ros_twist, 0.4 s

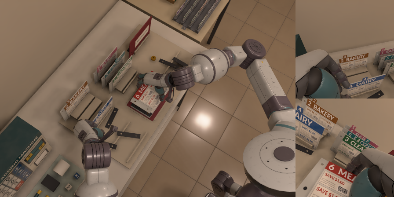R 719 -73 79, 0 2 -100, 99 12 0, 104, tips 21 -5 153, 29 120 155, 6 119 154. L 740 260 209, -2 -46 -89, -99 -14 9, 16, tips 21 -40 153, 30 -76 154, 5 -76 155. Base. Camera 413 494 1386, 20 -37 -91, -76 -64 9

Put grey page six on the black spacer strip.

right_twist: {linear: {x: -0.009, y: -0.007, z: -0.008}, angular: {x: 0.14, y: 0.02, z: 0.00}}
right_gripper: {position: 0.089}
right_thumb: {thumb_x: 0.000, thumb_y: 0.000, thumb_z: 0.000}
right_index: {index_x: 0.000, index_y: 0.000, index_z: 0.000}
right_middle: {middle_x: 0.000, middle_y: 0.000, middle_z: 0.000}
left_twist: {linear: {x: 0.000, y: 0.000, z: 0.000}, angular: {x: 0.00, y: 0.00, z: 0.00}}
left_gripper: {position: 0.016}
left_thumb: {thumb_x: 0.000, thumb_y: 0.000, thumb_z: 0.000}
left_index: {index_x: 0.000, index_y: 0.000, index_z: 0.000}
left_middle: {middle_x: 0.000, middle_y: 0.000, middle_z: 0.000}
cmd_vel: {linear: {x: 0.000, y: 0.000}, angular: {z: 0.000}}
